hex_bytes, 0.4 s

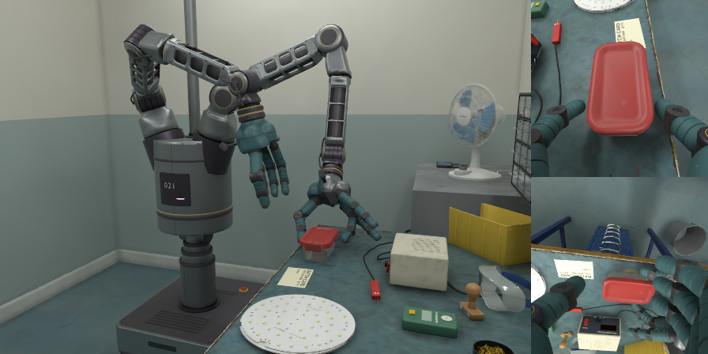R 8 296 1311, 21 98 -5, 22 0 98, 113, tips 0 -72 232, 37 69 234, 0 69 234, -37 69 234. L 184 448 1350, -20 66 -72, -93 11 36, 115, tips 0 74 232, 37 -165 206, 0 -70 234, -37 -164 206. Camera 1257, 0 18 98, 100 1 0

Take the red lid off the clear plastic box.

8017FF80080080080170280080080080080080080080080080080080080B8108C37FF8008007A88007C380080080080080083E7FD800800800
